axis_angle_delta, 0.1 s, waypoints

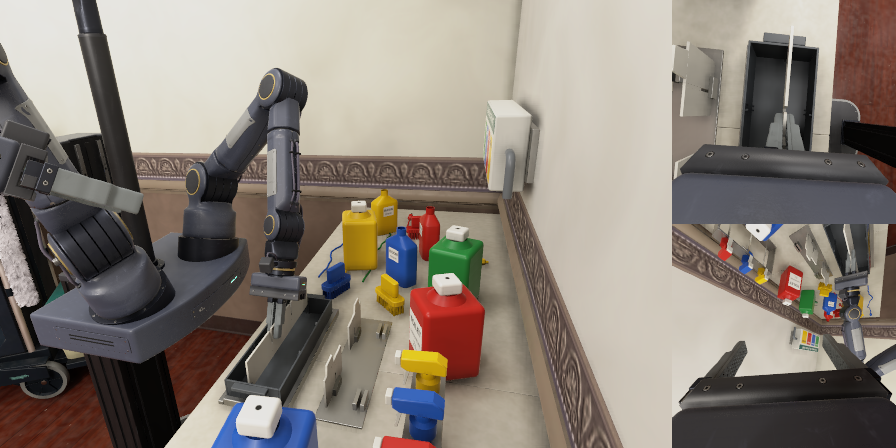R 350 -401 467, 61 62 -49, -78 58 -23, 110. L 352 -85 78, 0 -43 -90, -100 0 0, 4. Base. Camera 707 -747 593, -28 89 -35, 96 28 -4

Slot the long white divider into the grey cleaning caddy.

right position: 0.0 0.1 0.0; rotation: -0.65 -0.75 0.06 0.1
left position: 0.0 0.0 -0.5; rotation: -0.33 0.14 0.93 0.4; gripper: 0.0
base: 0.0 0.0 0.0
